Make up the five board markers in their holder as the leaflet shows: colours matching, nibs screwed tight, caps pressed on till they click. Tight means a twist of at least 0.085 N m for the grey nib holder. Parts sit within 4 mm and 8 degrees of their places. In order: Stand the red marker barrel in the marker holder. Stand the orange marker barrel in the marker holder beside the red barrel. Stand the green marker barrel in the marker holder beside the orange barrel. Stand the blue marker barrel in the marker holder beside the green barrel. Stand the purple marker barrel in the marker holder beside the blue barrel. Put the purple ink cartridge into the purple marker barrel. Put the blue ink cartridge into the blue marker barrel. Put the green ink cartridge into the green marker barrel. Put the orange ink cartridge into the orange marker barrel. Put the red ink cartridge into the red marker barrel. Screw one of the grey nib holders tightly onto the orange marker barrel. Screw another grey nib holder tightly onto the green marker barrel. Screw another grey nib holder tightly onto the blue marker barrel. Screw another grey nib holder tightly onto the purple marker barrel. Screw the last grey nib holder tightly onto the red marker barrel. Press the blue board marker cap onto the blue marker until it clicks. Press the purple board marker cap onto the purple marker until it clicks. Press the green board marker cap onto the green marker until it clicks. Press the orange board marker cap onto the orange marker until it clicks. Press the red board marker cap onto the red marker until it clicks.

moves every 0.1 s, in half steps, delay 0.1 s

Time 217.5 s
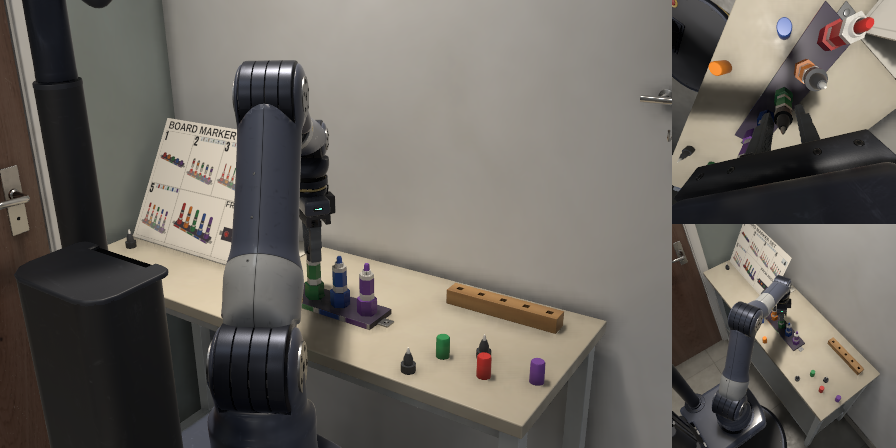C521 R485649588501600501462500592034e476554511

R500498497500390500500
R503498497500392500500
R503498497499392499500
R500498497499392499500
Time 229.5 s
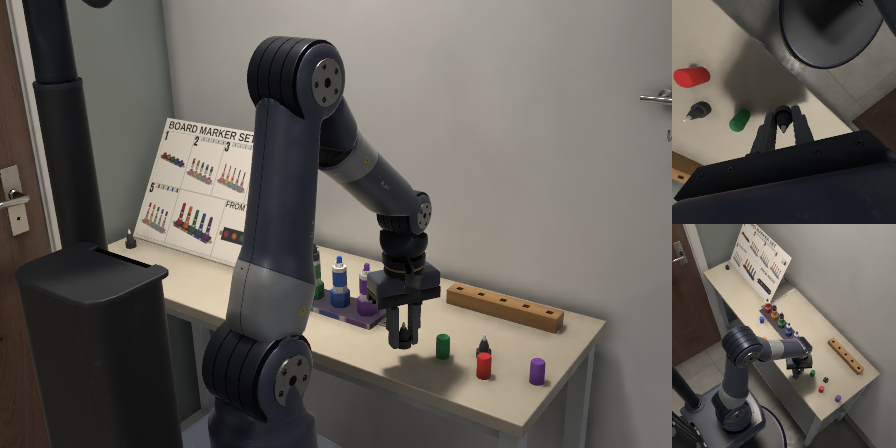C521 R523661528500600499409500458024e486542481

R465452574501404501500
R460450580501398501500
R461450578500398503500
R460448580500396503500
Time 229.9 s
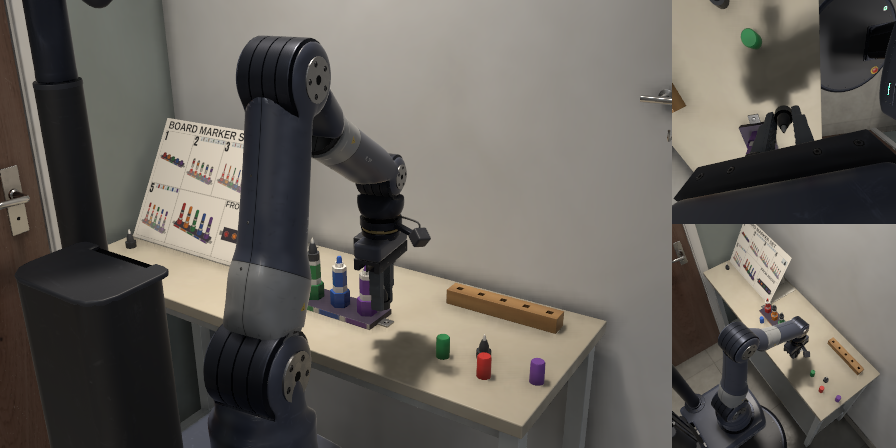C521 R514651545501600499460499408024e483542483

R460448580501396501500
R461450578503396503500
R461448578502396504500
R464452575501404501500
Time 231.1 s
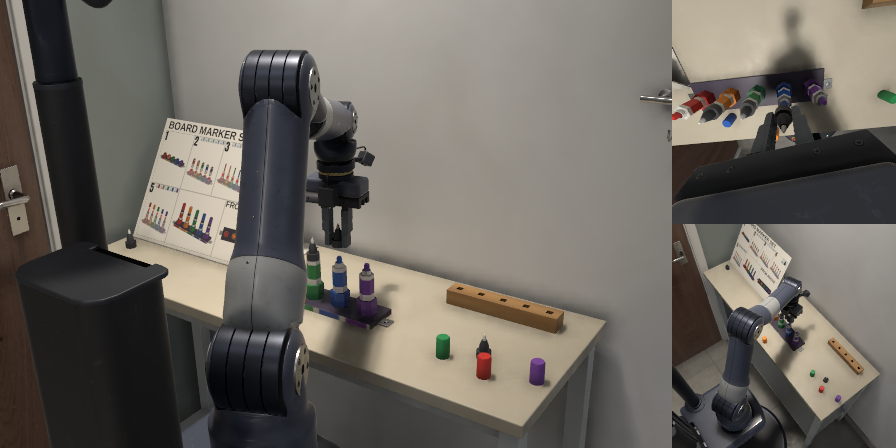C521 R497640579500600499590500456024e480549502

hold
hold
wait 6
R501498496
hold
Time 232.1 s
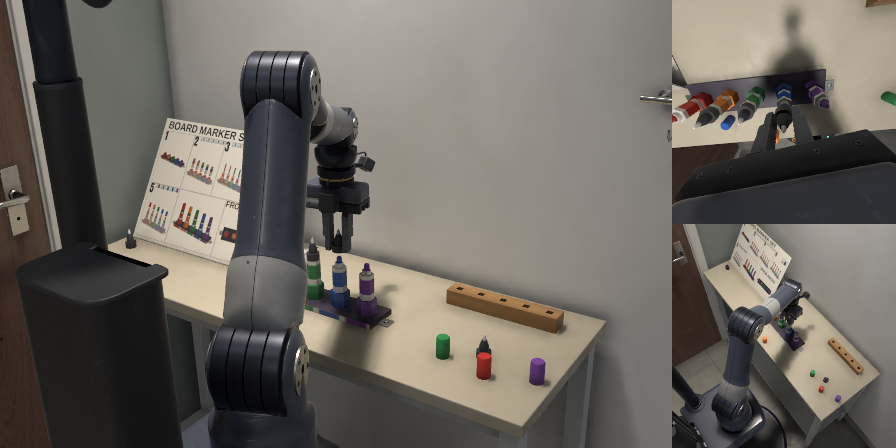C521 R497642579500600499590500456024e480549503

hold
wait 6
R500508497501500499500
R500518497
R501522499
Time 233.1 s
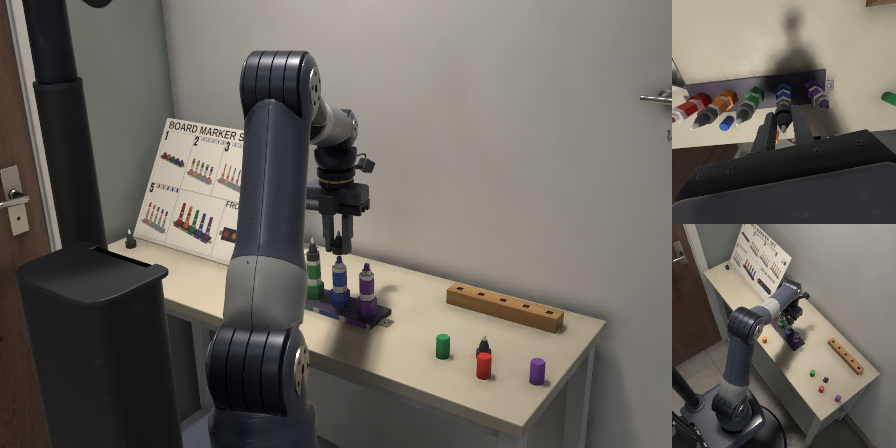C521 R497643579500600500590500456024e480549503

R501520499
R501520499
R500518497500508500500
R500510497500546500500
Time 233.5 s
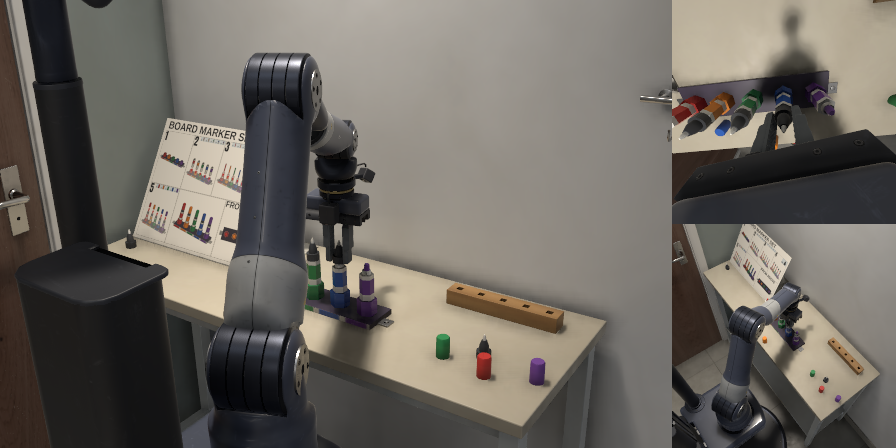C521 R497647579500600500590499456024e480550505

R500508497501588499500
R500508497501608499500
R500506497500610500500
R500502497500612500500
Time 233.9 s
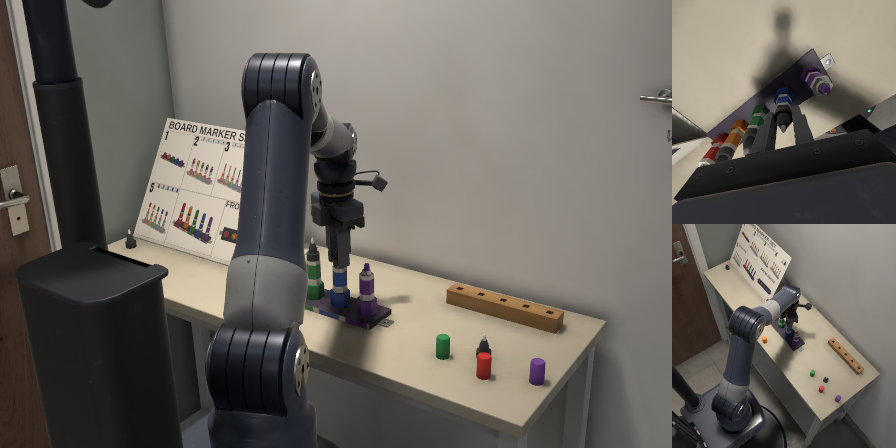C521 R497648579501600500545500411024e480550505

R500502497500612500500
R499502499500612500500
R500502500500610500500
R500502500500612500500
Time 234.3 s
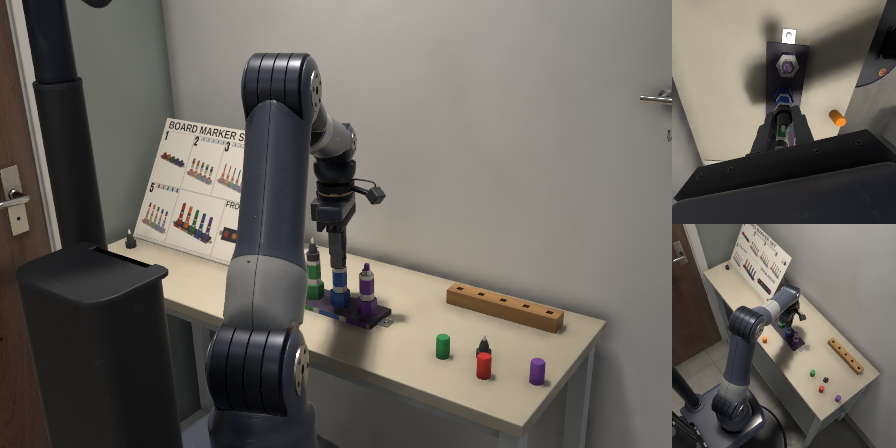C521 R497649579501600500464500407024e480550505

R501502499501614501500
R501502499501612501500
R501502499500612500500
R501502499500612500500
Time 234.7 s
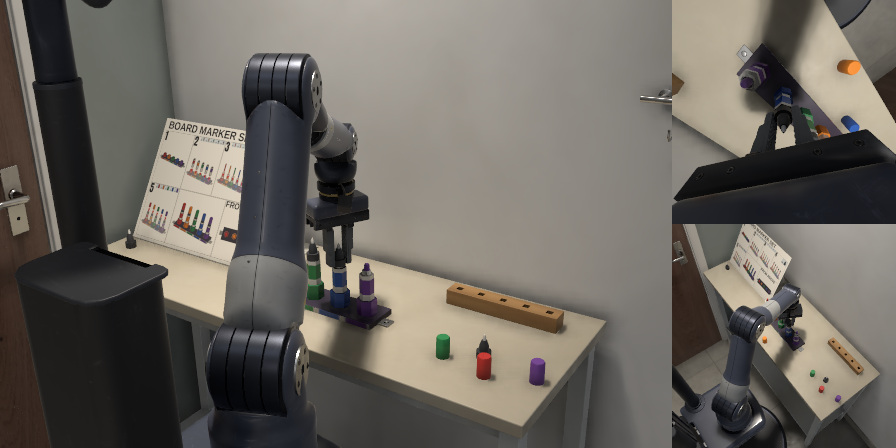C521 R497649579500600500407500464024e481550505

R501502499500612500500
R501502499500610500500
R500502497501612499500
R500502497501610499500
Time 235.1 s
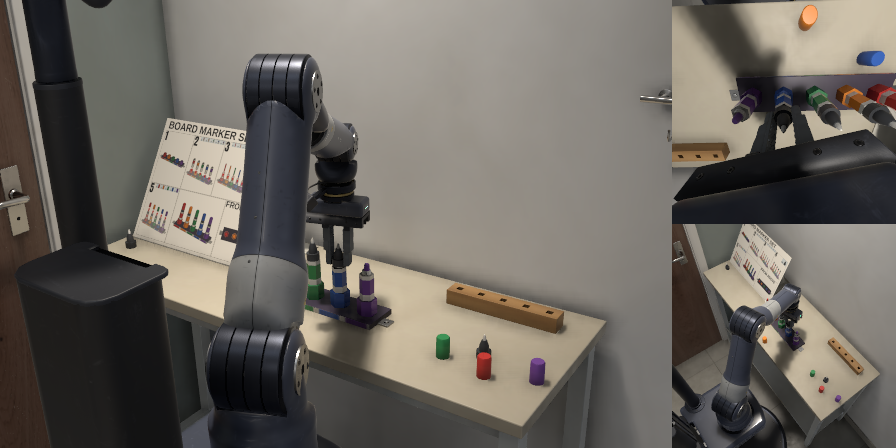C521 R497649579500600500411500546024e481551505

R501502499500612500500
R501502499500612500500
R501502499500610500500
R500500497500612500500
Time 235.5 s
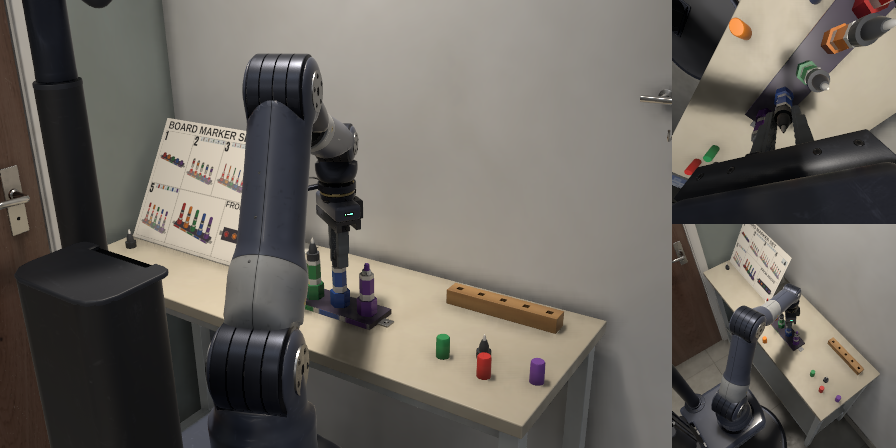C521 R498649579500600500475500597024e481550505

R500500497500612500500
R500502497501612499500
R501500499500610500500
R500500500500610500500
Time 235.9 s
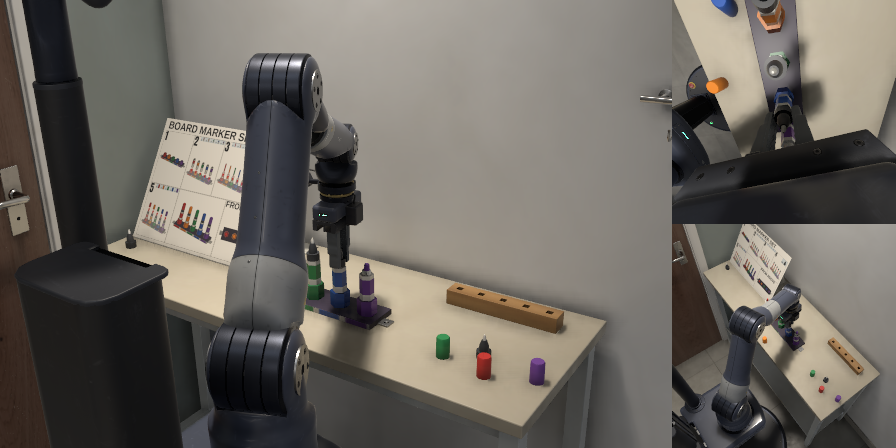C521 R498649579500600500555499584024e481550505

R500500500500612500500
R500502497501610499500
R500502497500604500510
R501500499500564500500
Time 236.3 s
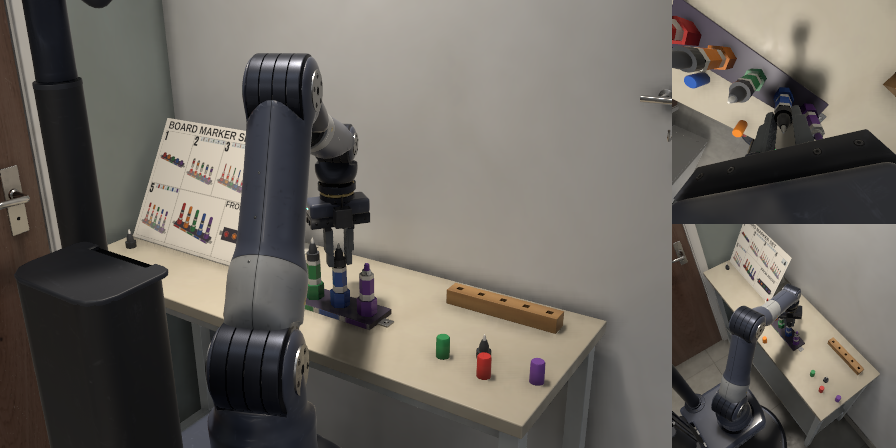C521 R497649579500600500599500515024e481550505

R500500500500522500500
hold
R500498497500492500500
R501496499500454500500
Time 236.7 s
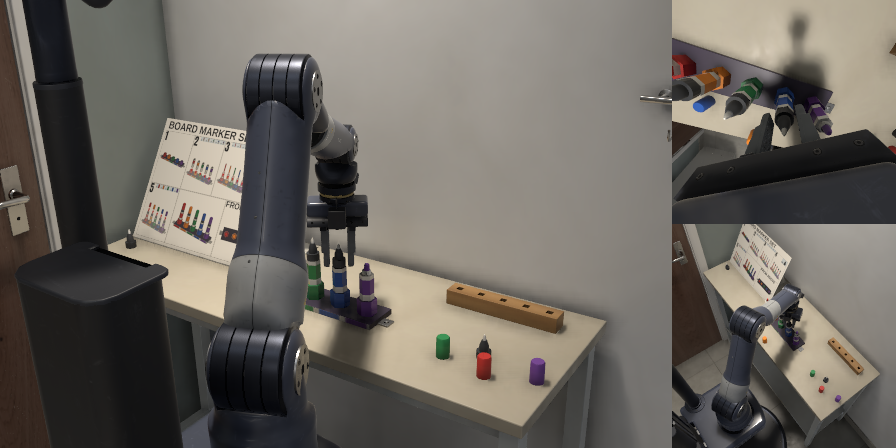C521 R497649579500600500600500497034e481550505

R501498499500412500500
R500498497500392500500
R500498497500390500500
R501498499501388501500
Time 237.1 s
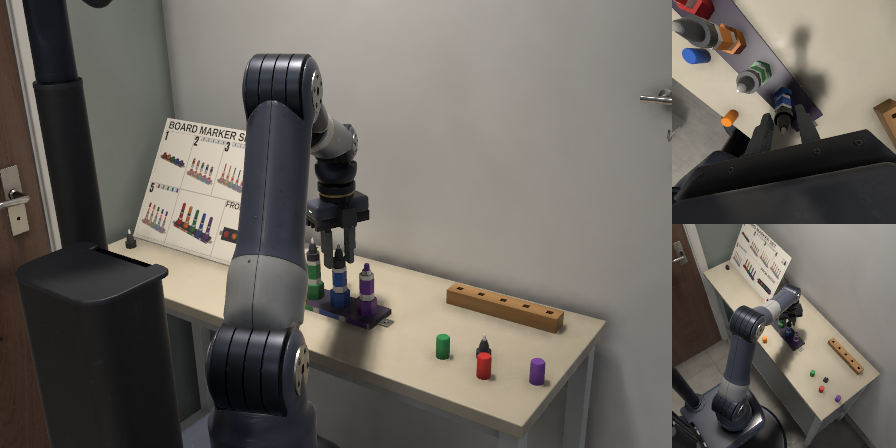C521 R497649579501600500581500558034e481550505

R501498499501390501500
R500498497500390500500
R500498497500388500500
R501498499499388501500
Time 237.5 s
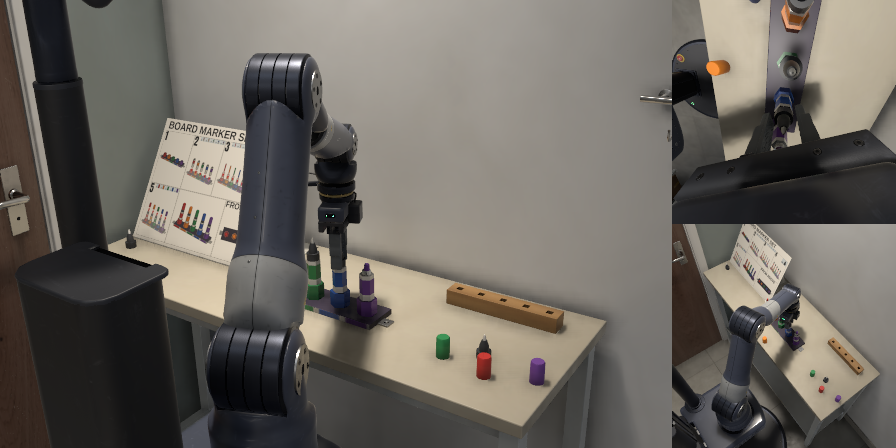C521 R497649579501600500511500599034e481550505

R501496499499390501500
R500498497500392500500
R500498497501390501500
R500498497501388501500
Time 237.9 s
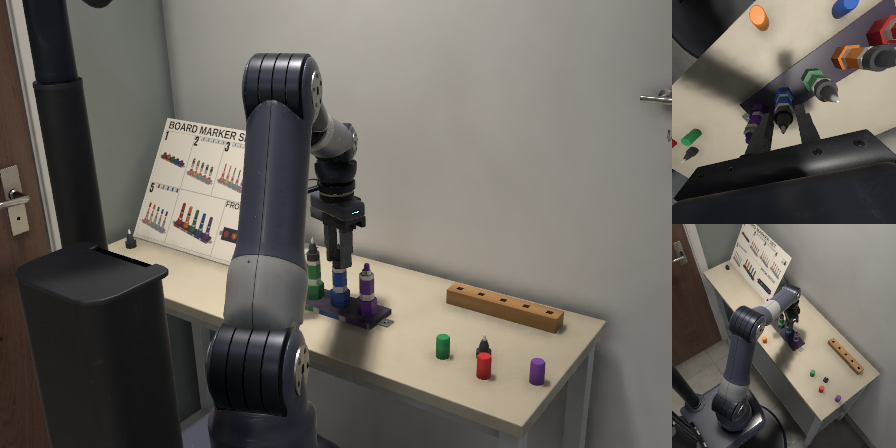C521 R497649579501600500434500575034e481550505

R501498499500390500500
R500498500500390500500
R500498500500390500500
R500498497500388500500
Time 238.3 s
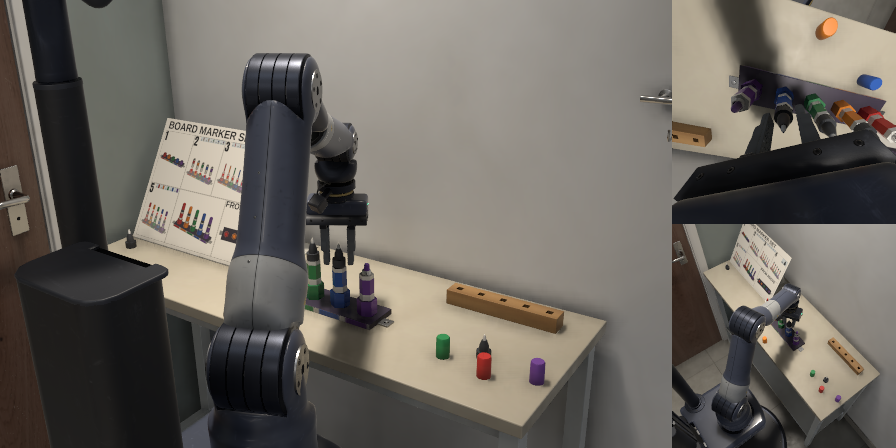C521 R497648579500600500400500501034e481550505

R500498497500396500500
R500498497500436500500
R501498499500478500500
hold
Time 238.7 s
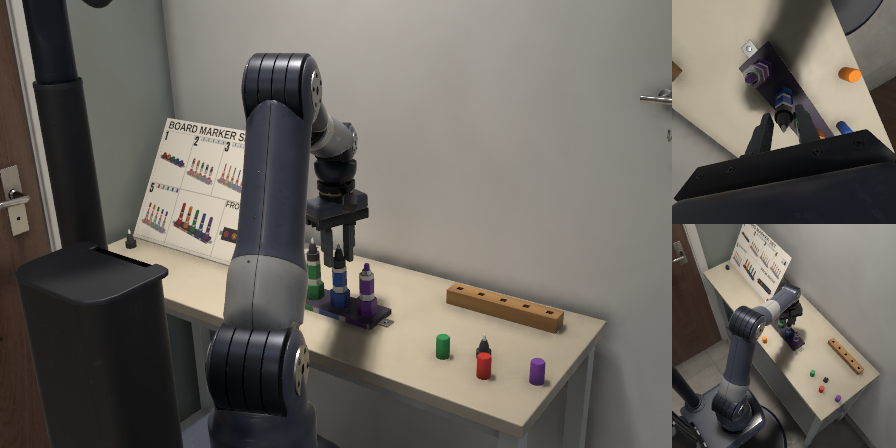C521 R497648579501600500417501444034e480550505

R500498497500500500466
R500498497
hold
hold
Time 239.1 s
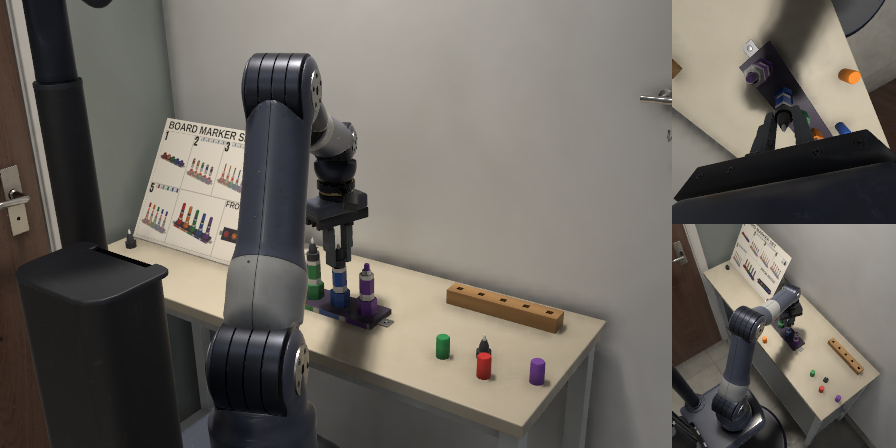C521 R497648579501600500417501444024e480550505

R501500499500508500500
R501500499500548500500
R500500497500588500500
R500500497500608500500
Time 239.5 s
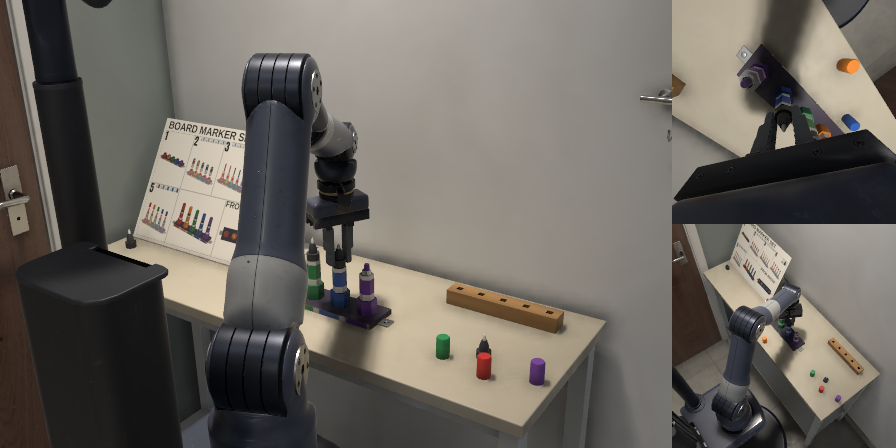C521 R497648579500600500406500466024e481550505

R500500497500610500500
R500500497500612500500
R500500497500610500500
R500500497500610500500
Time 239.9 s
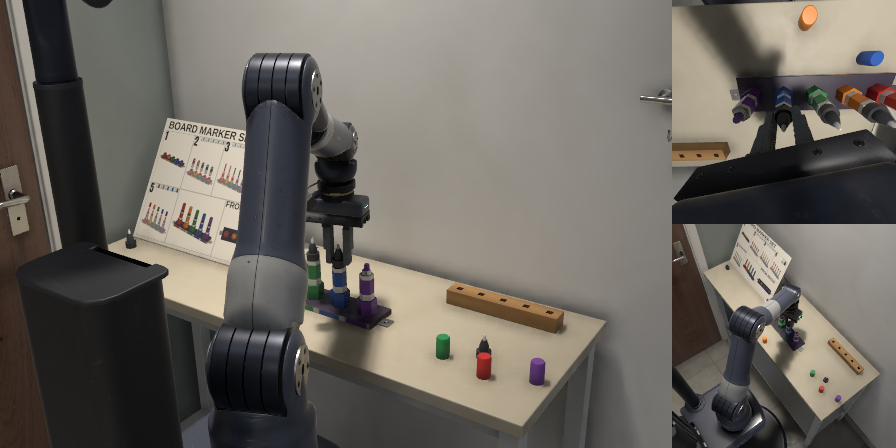C521 R497648579500600500411500546024e481550505

R500500497500612500500
R500500497500612500500
R500500497500612500500
R499500499500610500500
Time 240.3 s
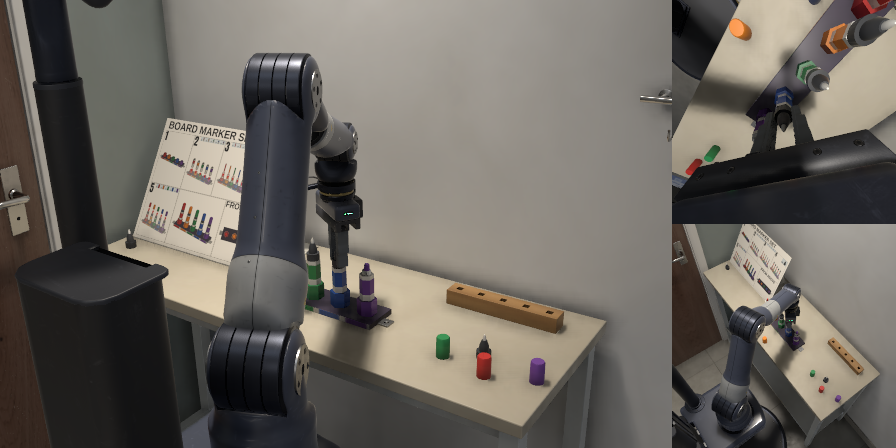C521 R497648579501600500474500597024e481550505

R499500499500612500500
R499500499500610500500
R501500499500610500500
R501500499500610500500
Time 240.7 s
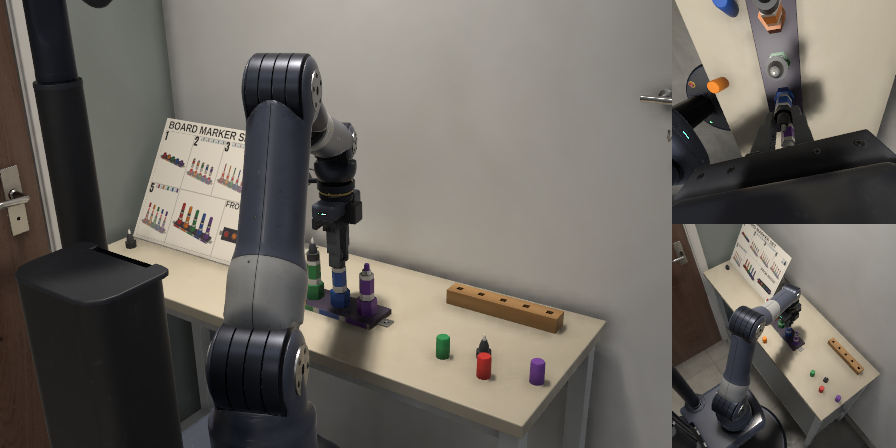C521 R497648579501600500555500584024e480550505

R500500497500610500500
R500500497500612500500
R499500499500604500510
R500500500500564500500
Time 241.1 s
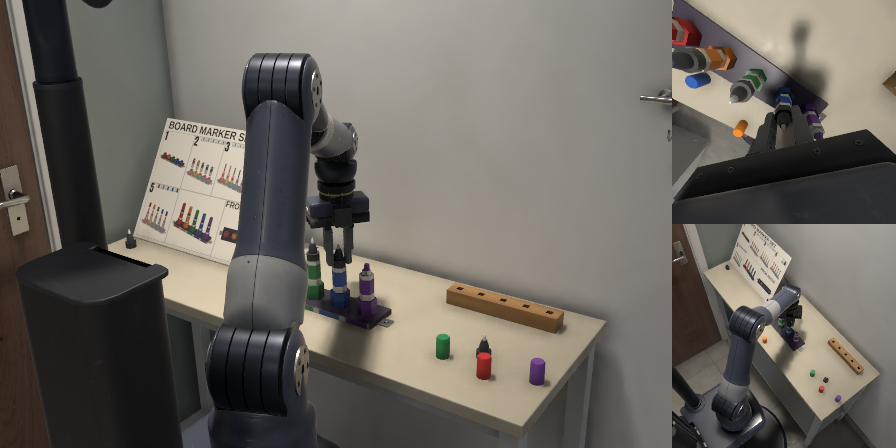C521 R497648579500600500599500515024e481550505

hold
hold
hold
R500500497500500500500
hold
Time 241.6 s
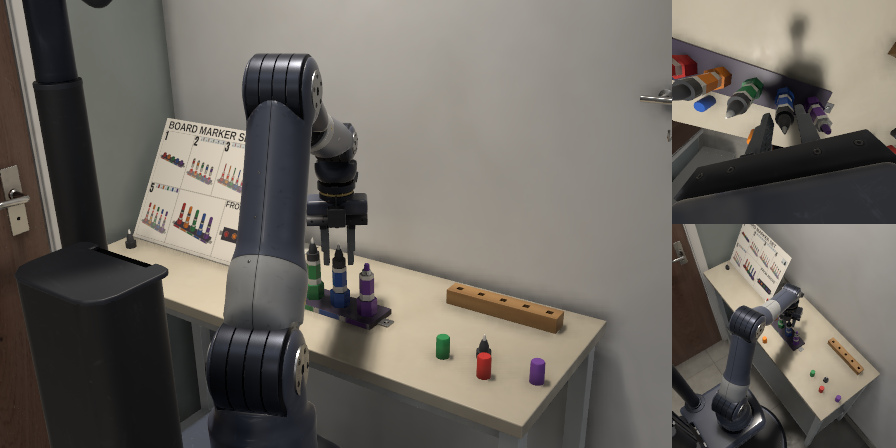C521 R497649579500600500600500497034e481550505

hold
hold
R501498499500454500500
R501498499500408500500
R500498497501392501500
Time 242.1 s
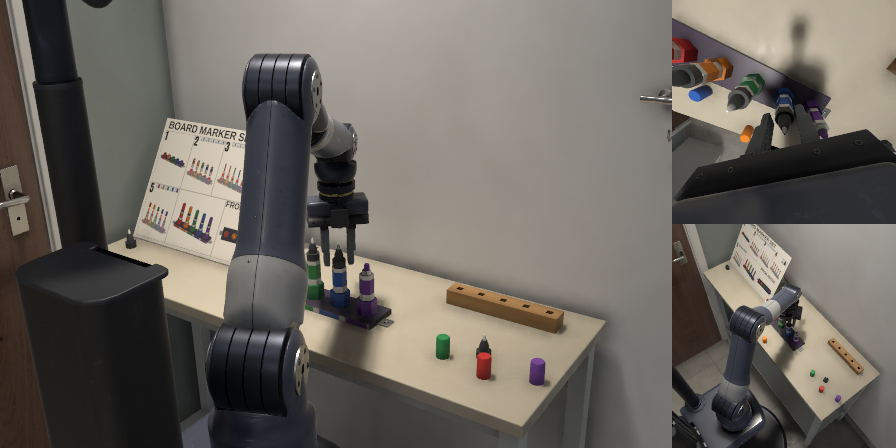C521 R497649579501600500598499520034e481550505

R500498497501392501500
R503498497500390500500
R501498499500392500500
R500498497499392501500
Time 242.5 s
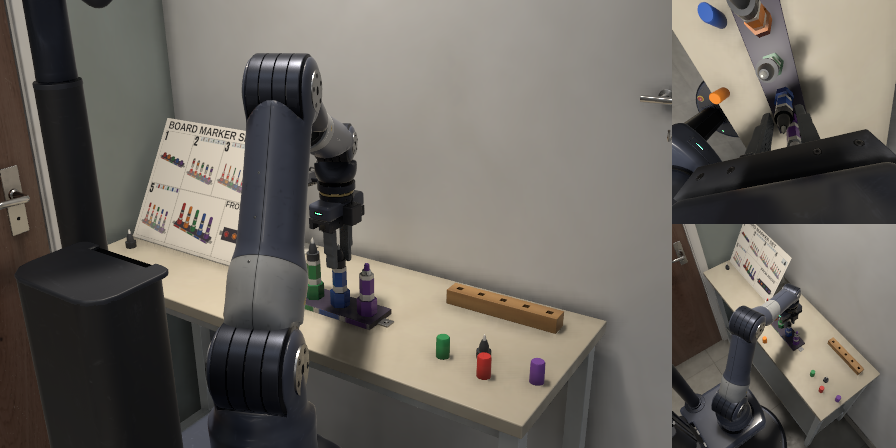C521 R497649579501600500552500586034e481550505

R500498497499390501500
R501498499501392501500
R501498499501392501500
R500498497500390500500
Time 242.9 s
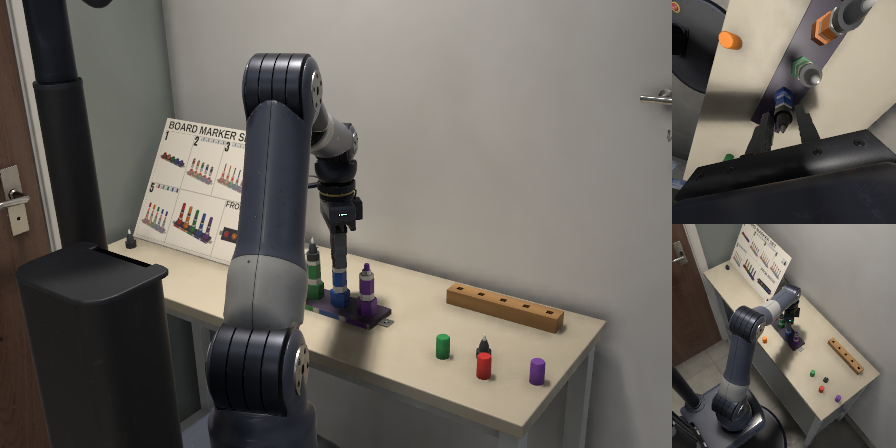C521 R497648579500600500472500596034e481550505

R500500497500392500500
R500500497500390500500
R501498499500392500500
R501498499500392500500
